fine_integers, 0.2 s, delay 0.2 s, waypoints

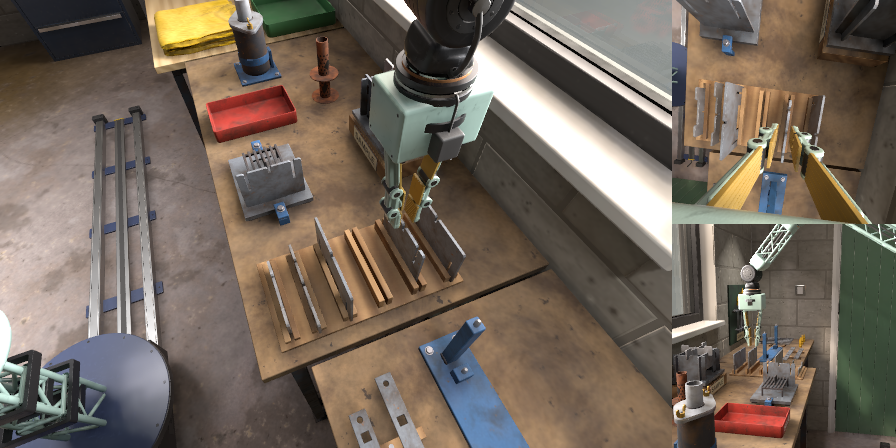R 909 -135 961, -1 1 -100, 100 -1 -1, 24. Camera 679 -438 1429, 19 55 -81, 93 -37 -3
90873,-13504,96067,-22248,-22033,-25,2400

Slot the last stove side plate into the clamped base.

91374,-14110,96062,-22334,-22140,-94,2400
